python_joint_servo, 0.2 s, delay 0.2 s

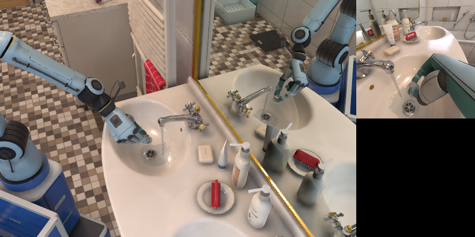R joints 60 -16 21 127 99 -28 -25, 438 -492 876, 40 -41 -82, -71 -71 1, 5, tips 18 39 147, 20 71 148, 7 53 74, -12 52 66, -26 50 60. Camera -301 -926 1822, 66 26 -71, 38 -93 0
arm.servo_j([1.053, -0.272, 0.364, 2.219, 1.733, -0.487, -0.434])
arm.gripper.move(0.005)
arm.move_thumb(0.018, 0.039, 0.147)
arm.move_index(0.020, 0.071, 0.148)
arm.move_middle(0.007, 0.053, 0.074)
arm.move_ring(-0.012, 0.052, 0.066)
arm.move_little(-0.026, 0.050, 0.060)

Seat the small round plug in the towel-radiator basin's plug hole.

arm.servo_j([1.030, -0.292, 0.635, 2.134, 1.377, -0.451, -0.070])
arm.gripper.move(0.000)
arm.move_thumb(0.023, 0.068, 0.136)
arm.move_index(0.024, 0.045, 0.136)
arm.move_middle(0.007, 0.053, 0.075)
arm.move_little(-0.025, 0.049, 0.061)
